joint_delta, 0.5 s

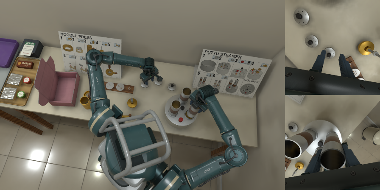R joints 115 23 -102 91 -67 88 -110, 458 -65 263, 0 0 -100, -8 -100 0, 53. L joints 117 56 -124 109 -78 73 127, 435 269 142, 0 -4 -100, -99 17 -1, 36. Torso joints 397. Base. Camera -25 -127 1395, 27 27 -93, 70 -71 0

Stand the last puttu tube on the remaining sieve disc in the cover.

R501501501501501501500490 L404545514451419477491500 B500500500
